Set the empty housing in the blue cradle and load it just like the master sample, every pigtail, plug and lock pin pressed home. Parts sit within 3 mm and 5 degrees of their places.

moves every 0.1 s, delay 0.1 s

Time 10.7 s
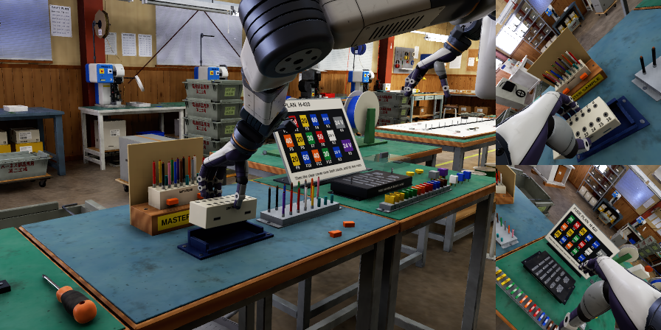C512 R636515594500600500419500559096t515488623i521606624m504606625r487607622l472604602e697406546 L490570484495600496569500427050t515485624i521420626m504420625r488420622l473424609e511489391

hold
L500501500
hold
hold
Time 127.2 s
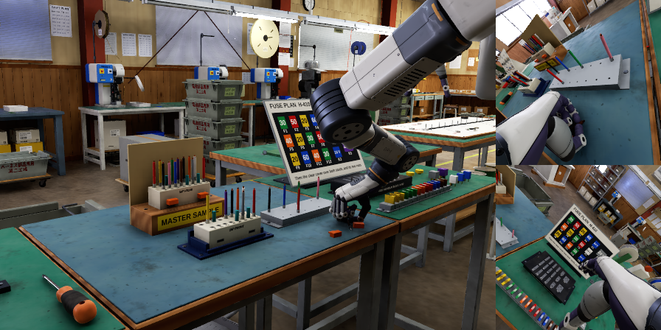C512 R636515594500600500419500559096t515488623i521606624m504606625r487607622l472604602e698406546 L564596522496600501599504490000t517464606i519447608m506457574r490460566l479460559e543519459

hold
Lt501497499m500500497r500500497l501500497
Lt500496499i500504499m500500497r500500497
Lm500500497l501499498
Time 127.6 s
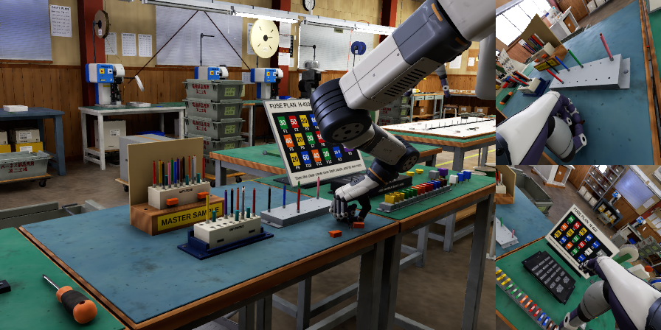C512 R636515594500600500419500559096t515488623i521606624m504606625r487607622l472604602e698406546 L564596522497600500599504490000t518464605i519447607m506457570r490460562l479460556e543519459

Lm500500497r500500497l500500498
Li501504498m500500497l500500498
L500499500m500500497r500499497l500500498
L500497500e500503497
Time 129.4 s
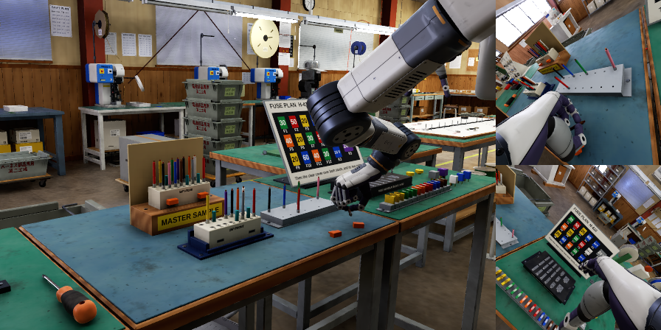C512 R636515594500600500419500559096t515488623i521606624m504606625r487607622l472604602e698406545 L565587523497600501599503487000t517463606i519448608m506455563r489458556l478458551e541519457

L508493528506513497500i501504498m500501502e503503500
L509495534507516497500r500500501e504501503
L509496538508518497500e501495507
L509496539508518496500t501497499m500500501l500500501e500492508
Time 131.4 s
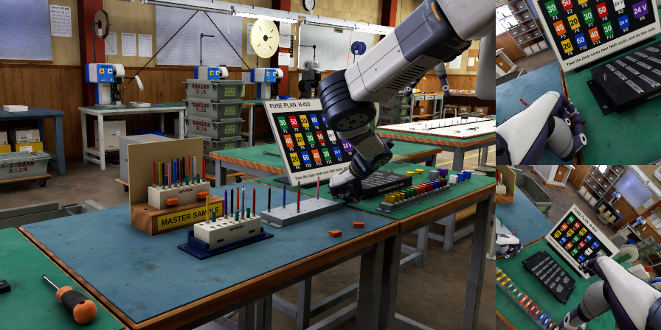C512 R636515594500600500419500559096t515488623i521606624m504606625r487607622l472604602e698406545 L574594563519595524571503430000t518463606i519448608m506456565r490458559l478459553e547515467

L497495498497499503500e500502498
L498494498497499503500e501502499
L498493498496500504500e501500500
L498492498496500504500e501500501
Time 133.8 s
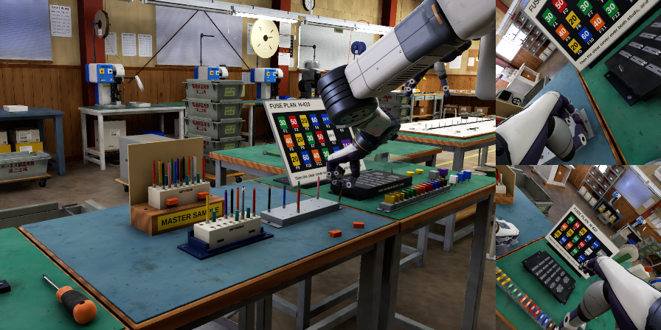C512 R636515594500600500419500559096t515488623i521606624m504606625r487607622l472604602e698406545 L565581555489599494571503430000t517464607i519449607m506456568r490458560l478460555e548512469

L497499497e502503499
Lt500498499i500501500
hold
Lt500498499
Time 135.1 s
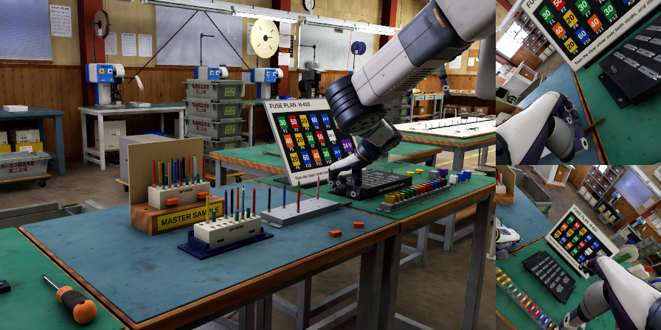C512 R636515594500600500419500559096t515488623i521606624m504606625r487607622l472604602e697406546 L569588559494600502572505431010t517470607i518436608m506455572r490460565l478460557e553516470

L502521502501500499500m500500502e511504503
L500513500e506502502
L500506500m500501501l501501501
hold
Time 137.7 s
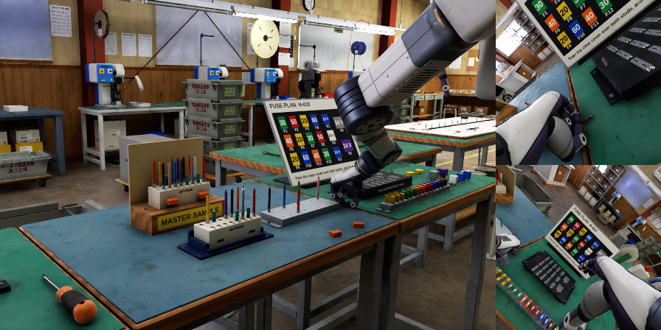C512 R636515594500600500419500559096t515488623i521606624m504606625r487607622l472604602e698406546 L570596560496600504572506431000t518463605i520448607m507456568r490460561l479460554e556517471

L500499500m500500497r500499497l500499498
L501496501
L501493501m500500497r500499498l500499498
L501490501
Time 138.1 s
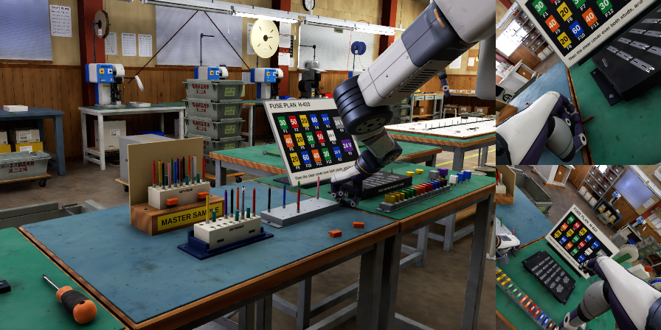C512 R636515594500600500419500559096t515488623i521606624m504606625r487607622l472604602e698406546 L571595560496600504572506431000t518463606i520448608m507456565r490459558l479459552e556516471

L500488501m500499498r500499498l500499499e496500498
L500486501e495500497
L497488498500501500500
L494490494500502500500i500505498m500499500r499498499
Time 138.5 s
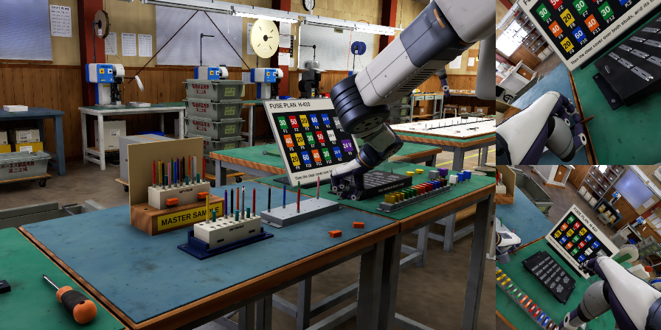C512 R636515594500600500419500559096t515488623i521606624m504606625r487607622l472604602e698406546 L571590560496600504572506431000t518463606i519448608m507456563r490458556l478458551e555516471

L489494489500504500500
L484497484500506500500
L481500480500507500500
L481501480500507500500
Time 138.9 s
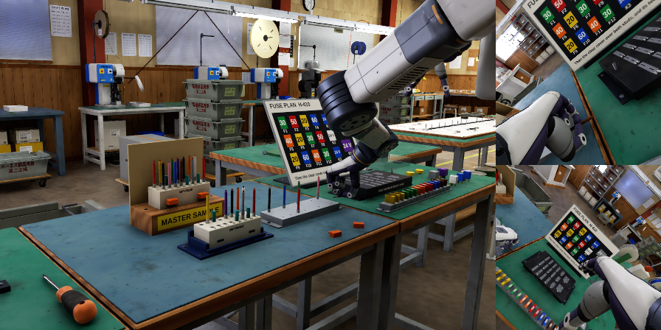C512 R636515594500600500419500559096t515488623i521606624m504606625r487607622l472604602e698406546 L566588555496600505568506427000t518463606i519448608m507455563r490457556l478458551e547515467

L486503484500505500500
L492506491
L497506497
L499505500
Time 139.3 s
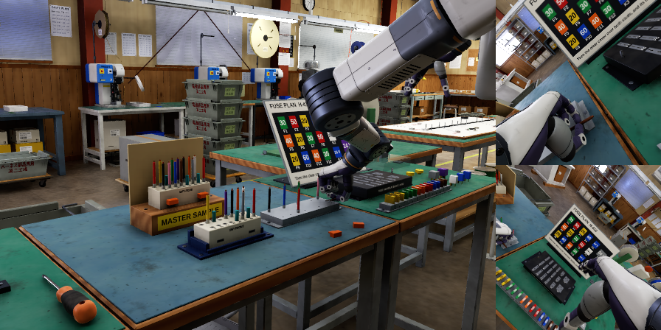C512 R635515594500600500419500559096t515488623i521606624m504606625r487607622l472604602e698406546 L561590550496600505564506423000t518463606i519448608m507455563r490457556l478458551e540514460

L500503500
hold
hold
hold
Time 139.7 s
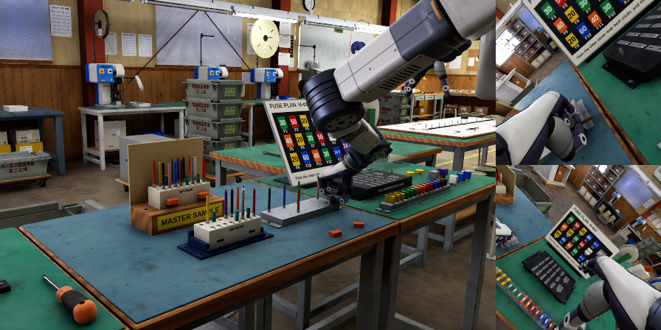C512 R636515594500600500419500559096t515488623i521606624m504606625r487607622l472604602e698406546 L561591550496600505564506423000t518463606i519448608m507455563r490457556l478458551e540514460

hold
Lt500497499i501503498
Lt500499500i500501500
Lt500502500i500498500
Lt500504501i499496500
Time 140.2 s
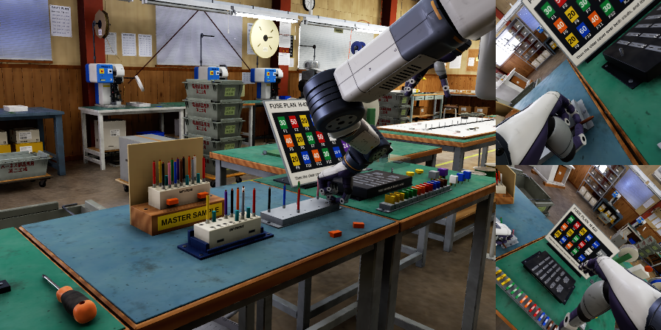C512 R636515594500600500419500559096t515488623i521606624m504606625r487607622l472604602e698406546 L561591550496600505564506423000t518464606i519448608m507455563r490457556l478458551e540514460

Lt500507500i499491500m500500501r500501501l500500501
Li499491500m500501505r500502504l501502503
Lt500502500m500501506r500501503l501503504
Lt500499500m500500506r500502506l500501504
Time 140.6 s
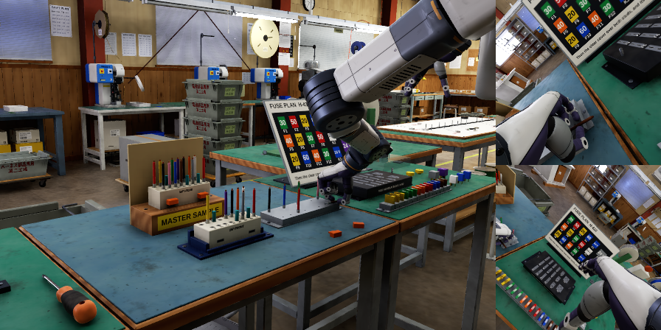C512 R636515594500600500419500559096t515488623i521606624m504606625r487607622l472604602e698406546 L561591550496600505564506423007t518470606i518440608m507455564r490458557l478459552e540514460

L501500501t500498500m499500506r500501504l500500503
L504500503m499501505r500500504l500500503
L508500505m500500502r500500502
L511500507m500500502r500500502l500500502
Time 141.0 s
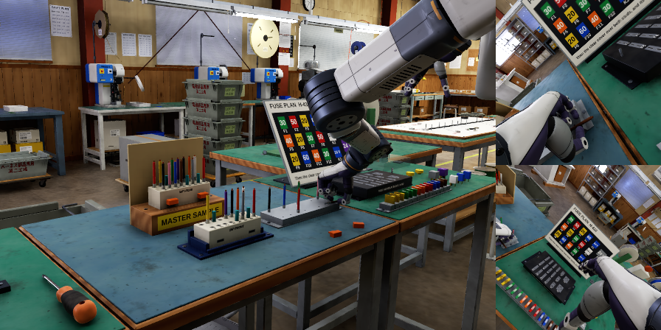C512 R636515594500600500419500559096t515488623i521606624m504606625r487607622l472604602e698406546 L562591551496600505564506423007t518469606i518437608m506456573r490459563l478460557e541515461

L510502507r500500502
L508503505r500500502l501500501
L504504503
L502502501
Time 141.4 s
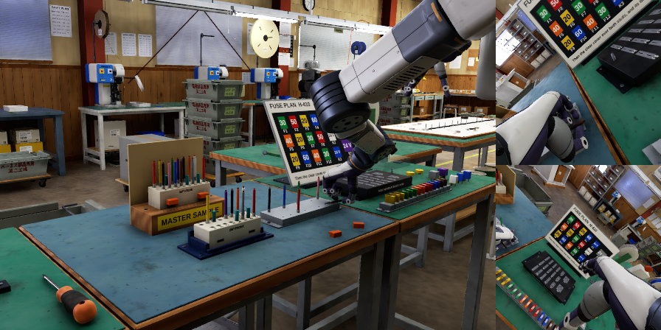C512 R636515594500600500419500559096t515488623i521606624m504606625r487607622l472604602e698406546 L566592553496600505564506423007t518468606i518437608m506456574r490459566l478460559e544515464

Ll500501501
hold
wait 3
Lt500495500i501506499
hold
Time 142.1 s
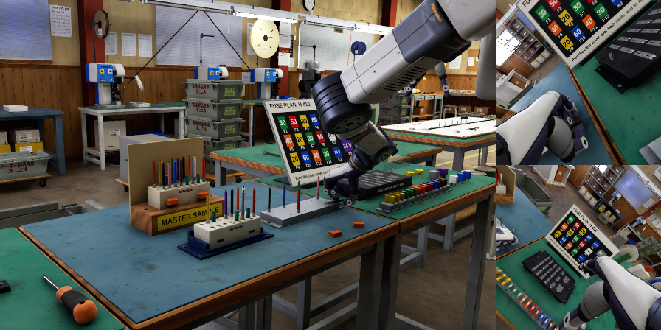C512 R636515594500600500419500559096t515488623i521606624m504606625r487607622l472604602e698406546 L566592553496600505564506423007t518468606i518437608m506456574r490459566l478461560e544515464

hold
Li500505500
L500500501
Lt500499500i500505500
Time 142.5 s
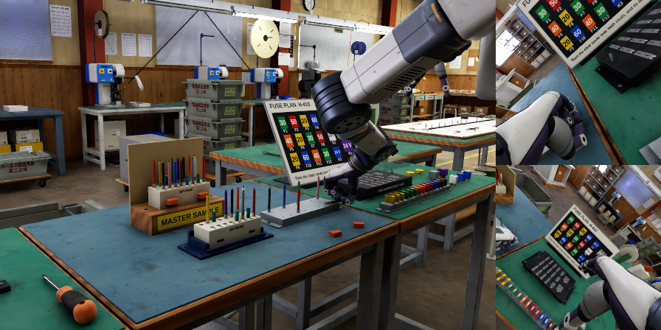C512 R636515594500600500419500559096t515488623i521606624m504606625r487607622l472604602e698406546 L566592553496600505564506423000t518463606i519444608m506456574r490459566l478461560e544515464

Lt500501499i500501499l501500499
L500500500t500499498i500502498m500500497r500500497l501499498
Ll501500497
Lt501496498i501504498m500500497r500500497l501500497
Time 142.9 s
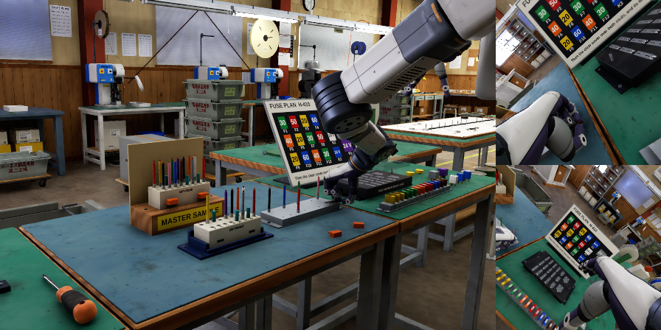C512 R636515594500600500419500559096t515488623i521606624m504606625r487607622l472604602e698406546 L566592553496600505564506423000t518464606i519446608m506456573r490459565l479461559e544515464

Lm500500497r500500497l500500497
Lt500497499m500500497r500500497
Lm500500497r500500497l500500498
Lm500500497r500500497l501499498
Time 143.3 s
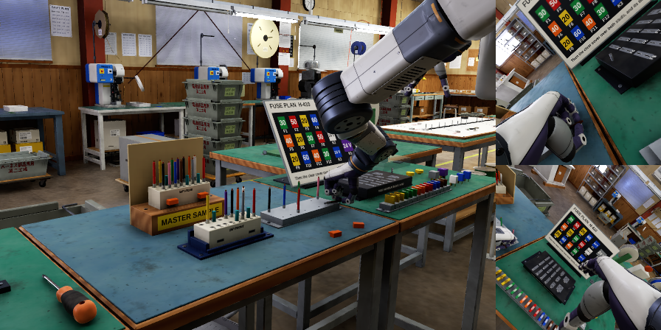C512 R636515594500600500419500559096t515488623i521606624m504606625r487607622l472604602e698406546 L566592553496600505564506423000t518464605i519447607m506456569r490460561l479461555e544515464

L500499500i500503499m500500497r500499498
L500496500
L502494502501500498500t501497499m500499498r500499499l500499499
L507493507504499496500
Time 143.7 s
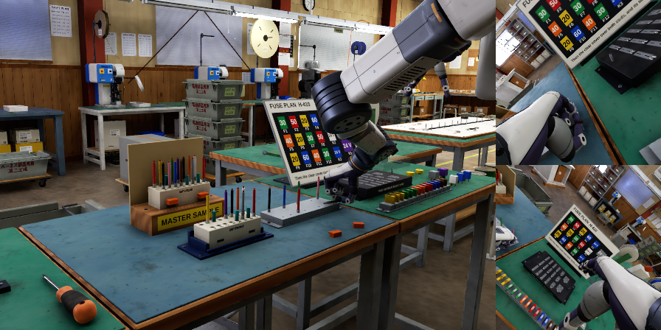C512 R636515594500600500419500559096t515488623i521606624m504606625r487607622l472604602e698406546 L566591553496600505564506423000t517464605i519447608m506456566r490459559l479460553e544515464

L512493513507498493500e502498504
L517493517509496491500t501496499r499499499e504495508
L517493519510496490500e504492510
L517494518511496489500e503489511
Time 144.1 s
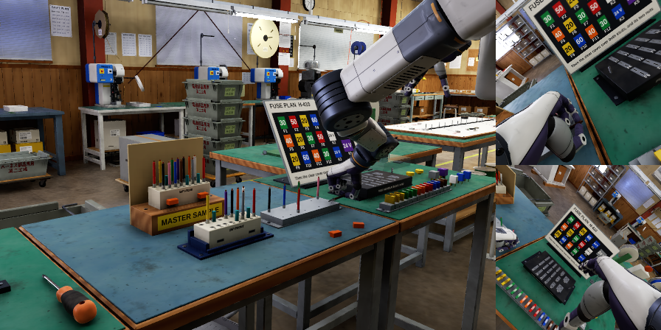C512 R636515594500600500419500559096t515488623i521606624m504606625r487607622l472604602e698406545 L570588558504599513566507425000t518463606i519447608m506455565r490458558l479459553e545514465

L511497514511496490500e500485511
L505502507510496492500e497481512
L499508501507497494500e497483510
L498511499e500489508
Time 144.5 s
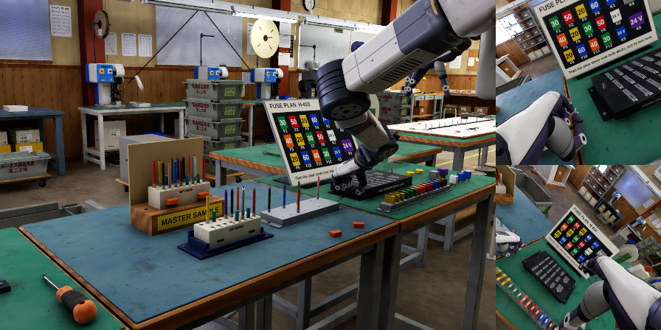C512 R636515594500600500419500559096t515488623i521606624m504606625r487607622l472604602e697406546 L575588564516594529572509431000t518463606i519447608m506455565r490458558l479459552e545507471

L497510498e502495505
L497506497e500497502
L497500497499500502500e499497501
L498496498497500503500e499497501
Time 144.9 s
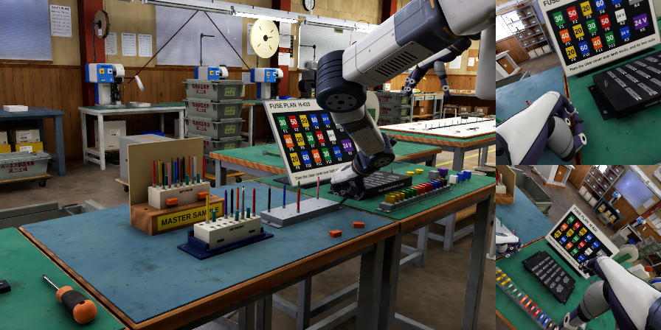C512 R636515594500600500419500559096t515488623i521606624m504606625r487607622l472604602e698406546 L574591563518594530572509432000t518463606i519447608m506455565r490458558l479459552e545505472

L498493498495500504500e500497502
L498492498494500505500e500497502
L497493497495499505500e500498501
L497493497495499505500e500499501
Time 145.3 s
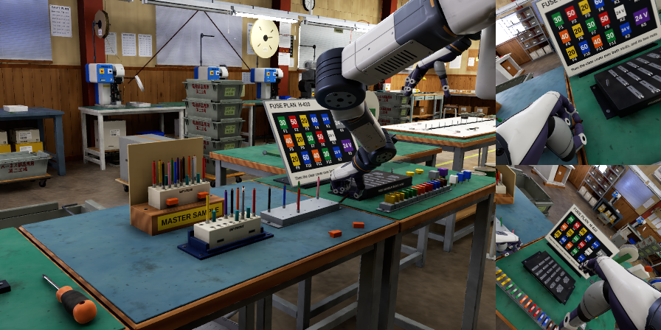C512 R636515594500600500419500559096t515488623i521606624m504606625r487607622l472604602e698406546 L573588562512596525572508431000t518463606i519447608m506455565r490458558l479459552e545504472

L497493497495499505500
L497493497495500505500e500500500
L496494497495500504500e500502499
L496495496495500504500e500503498
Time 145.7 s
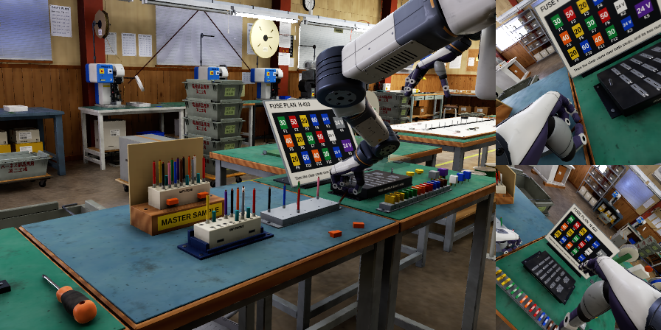C512 R636515594500600500419500559096t515488623i521606624m504606625r487607622l472604602e698406546 L572586561506598518572509431000t518463606i519447608m506455565r490458558l479459552e545504473

L496494497496499505500e501501500
L496494496496499505500e501501500
L496495496495499505500e502502500
L495495496495499504500e501502499
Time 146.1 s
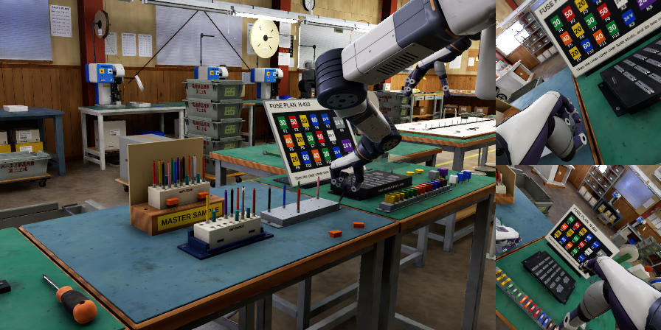C512 R636515594500600500419500559096t515488623i521606624m504606625r487607622l472604602e698406546 L570583559499599512572509431000t518463606i519446608m506455565r490458558l479459552e545505472

L495496496495499504500e502503500
L495496496495500505500e501502499
L496497496496500504500e501502500
Lt499498499
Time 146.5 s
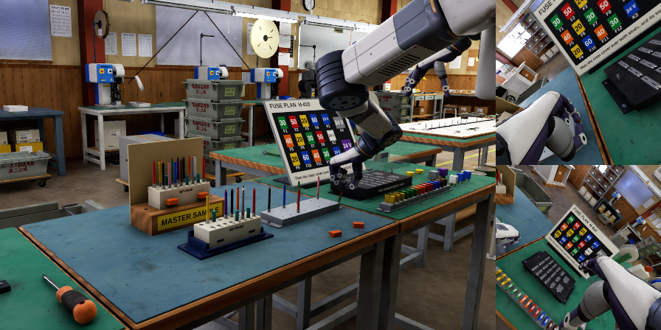C512 R636515594500600500419500559096t515488623i521606624m504606625r487607622l472604602e698406546 L568582558494600506572509431000t518463606i519446608m506455565r490458558l479459552e545505472

Lm500501502r500500501l500500501
L500500500r500500502
Lm500501503l500501502
Lr500501501
L498499499499500501500
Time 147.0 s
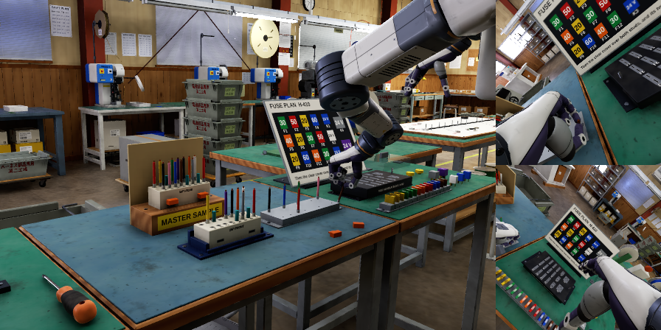C512 R636515594500600500419500559096t515488623i521606624m504606625r487607622l472604602e698406545 L567581557493600505572509431000t518463606i519447608m506456567r490458559l478460554e546506472

L496498497498500502500e500504497
L495497495497500503500e499506495
L495497495497499502500e499507494
L494498495498499502500e499505496
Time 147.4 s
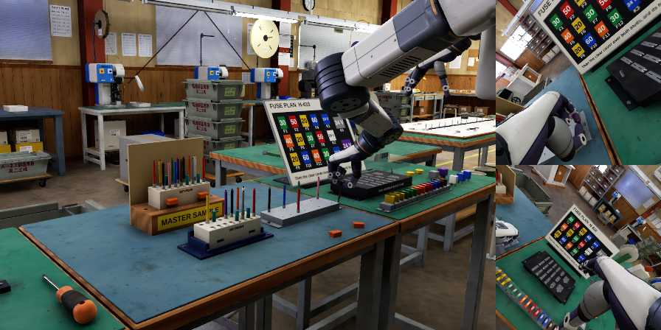C512 R636515594500600500419500559096t515488623i521606624m504606625r487607622l472604602e698406546 L566581556490599502572509431000t517463606i519447608m506456568r490459560l478460554e545507471

L495498496498500502500e499505496
L498496498e500505496
L501492500i500501500r500500501e500505497
L501488501t500499500e500505496
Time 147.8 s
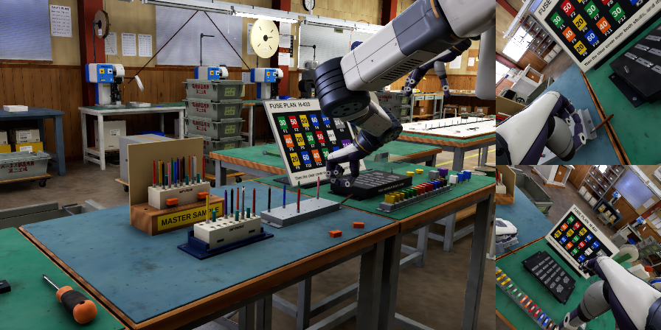C512 R636515594500600500419500559096t515488623i521606624m504606625r487607622l472604602e698406546 L564579554488599500572508431000t517462605i519449607m506456568r490459560l478460554e545509469

L501488500t500498500i500502500l501500500e500506496
Lt500497499i500502499r500499499
Li501503499m500500499l501499499
Lt501497499m500499498r500499498
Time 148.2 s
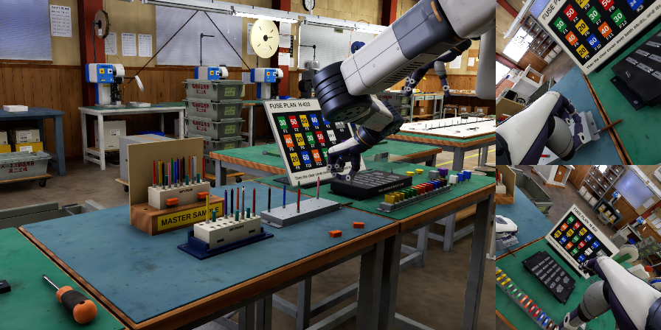C512 R636515594500600500419500559096t515488623i521606624m504606625r487607622l472604602e698406546 L565576554488599500572508431000t517461606i519449607m506456568r490459560l479460555e545511468

L501503501
L504511504501501498500t500501500i499497500m500500502r500501501l501501501
L508520508502501496500t500507500i498490500m500500506r500500502l500500502
L510527510503501495500t500510502i498487500m500501508r500503504l501502504
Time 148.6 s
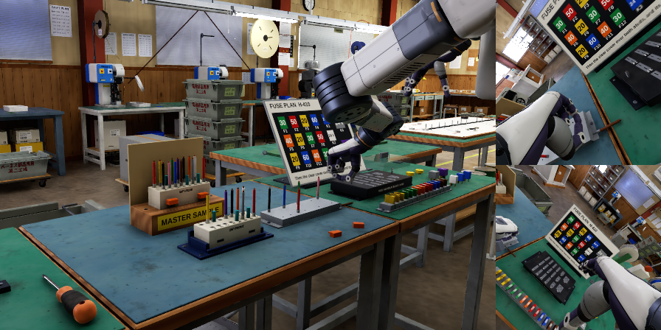C512 R636515594500600500419500559096t515488623i521606624m504606625r487607622l472604602e698406546 L565577555489599500572508431000t518461606i520449607m506456566r490458559l479459554e546511468

L510529510503501496500i498489500m500501504r500502504l501502503
L508531508502501497500t500505500m500500502l500502503
L506529506502501498500m500500501r500500502l500500502
L503524503e511505503
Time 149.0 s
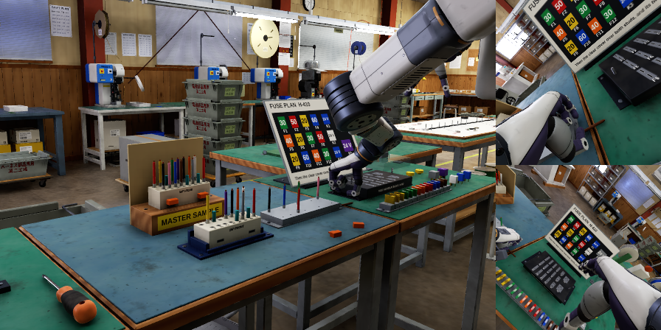C512 R636515594500600500419500559096t515488623i521606624m504606625r487607622l472604602e697406546 L569590559495600503571506430010t518471607i518435607m506457573r490461564l479462558e554516470

L501516501501500499500r500499501e506501503
L500509500r500499501
L500505500
L500503500r500500501
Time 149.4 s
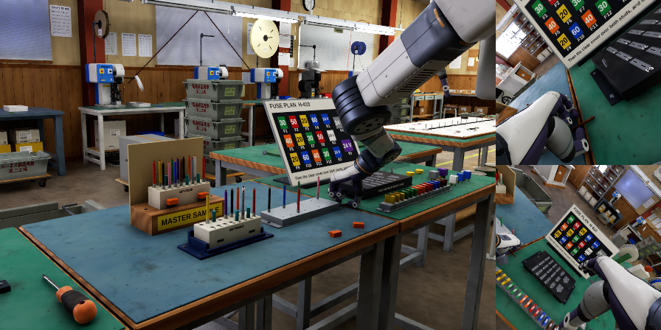C512 R636515594500600500419500559096t515488623i521606624m504606625r487607622l472604602e697406546 L570595560496600504571506430010t518471606i518435607m506457574r490460565l479461559e555517471

L500501500
Lt500500501
Lt500496501i500504501
hold
Lt500496500i500505500
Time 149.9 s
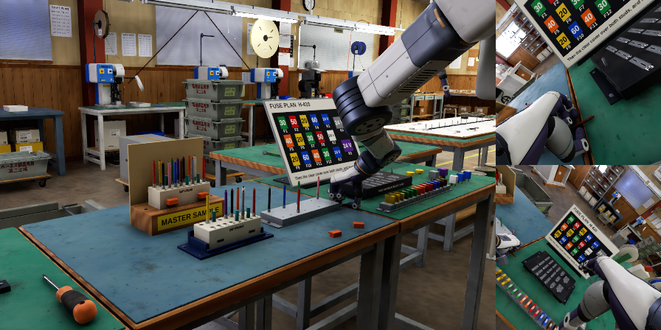C512 R636515594500600500419500559096t515488623i521606624m504606625r487607622l472604602e698406546 L570596560496600504571506430009t517470606i518436608m506457574r490460566l479461559e556517471

Li501506500
Lt500498500i501506500
Lt500498500i501505500
Lt500503500i500505500
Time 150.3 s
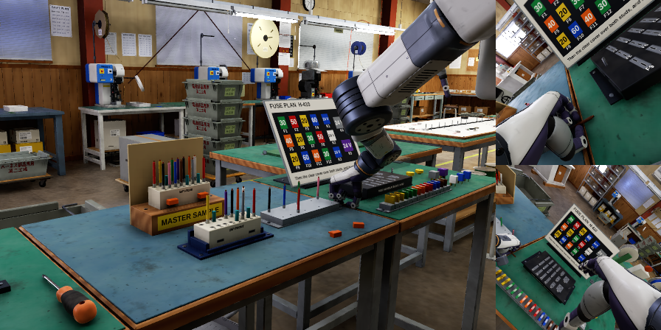C512 R636515594500600500419500559096t515488623i521606624m504606625r487607622l472604602e698406546 L570596560496600504571506430001t517466606i519443608m506457574r490460566l479461559e556517471

Lt500503500i500503500
Lt500499499i500502498m500500499r500500499
Lt501495498i501503497m500500497r500500497l500500498
Lt501494498i501503498l501500497
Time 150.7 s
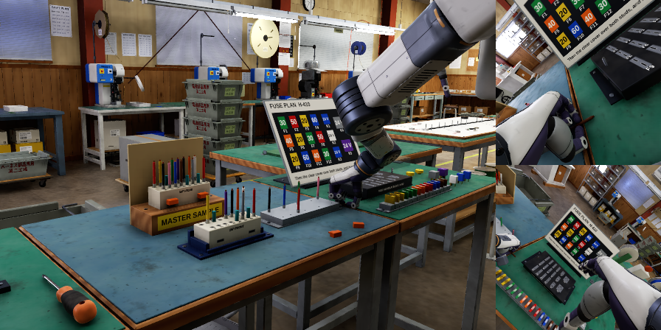C512 R636515594500600500419500559096t515488623i521606624m504606625r487607622l472604602e698406546 L570596560496600504571506430000t517466606i519447607m507457573r490460566l479461559e556517471

Lm500500497r500500497
L500499500i500503499m500500497r500500497l501499497
L501497501m500500497r500500497
L501495501t500497499i500504498m500500497r500500497l500500498
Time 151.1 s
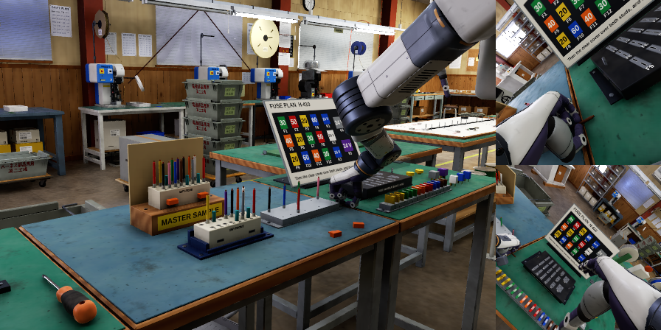C512 R636515594500600500419500559096t515488623i521606624m504606625r487607622l472604602e698406546 L570596560496600504571506430000t518464605i519448607m507457569r490460562l479461555e556517471

L502491501m500500497r500500497l500500498
L501489501i501504498m500500497l500500498
L500487501m500500497r500499498l500499498
L498487499e494499497
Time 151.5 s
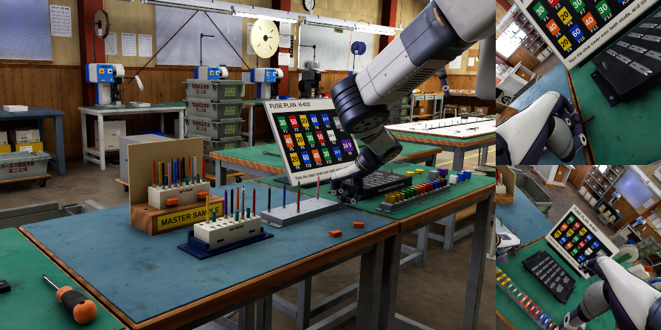C512 R636515594500600500419500559096t515488623i521606624m504606625r487607622l472604602e698406546 L571593560496600504571506430000t518464605i519448607m507456566r490460559l479460553e555516471

L495489496500501500500t500496499m500499498r500499498l500499499e490501493
L492492492500503500500e485501489
L487495487500505500500e478499485
L484498482500506500500i501505498m500499499r499498499l500499499
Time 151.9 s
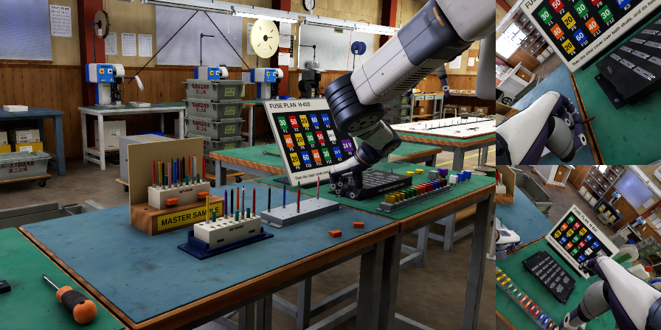C512 R636515594500600500419500559096t515488623i521606624m504606625r487607622l472604602e698406546 L568588558496600505569506428000t517464606i520448607m507456563r491459557l479459552e548515467

L481501480500506500500
L483502482500505500500
L488505488500503500500
L495506494
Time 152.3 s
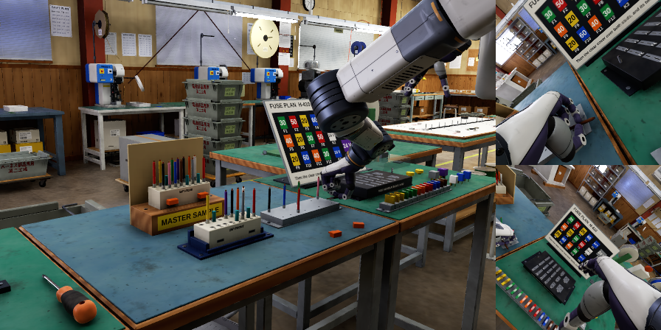C512 R635515594500600500419500559096t515488623i521606624m504606625r487607622l472604602e698406546 L562589551496600505564506423000t517464606i520449608m507455563r490457556l478458551e540514460

L499506498
L500504500
hold
hold
